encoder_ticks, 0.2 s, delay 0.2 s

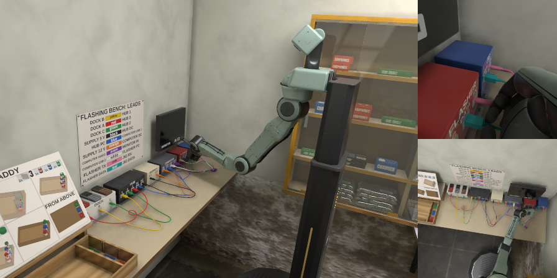R joints 9 26 75 -33 -68 92, 768 -198 29, 50 3 -86, 5 -100 0, 0, tips 22 44 128, 25 69 130, 8 52 86, -14 50 75. Torso joints 604. Base. Camera -285 1391 817, 47 -83 -31, -85 -51 7
2145,2346,2899,1671,1272,3097,0,22,44,128,25,69,130,8,52,86,-14,50,75,604,0,0,2048

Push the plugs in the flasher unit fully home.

2146,2349,2893,1669,1273,3098,8,23,37,129,24,75,131,8,53,90,-13,49,79,604,0,0,2048
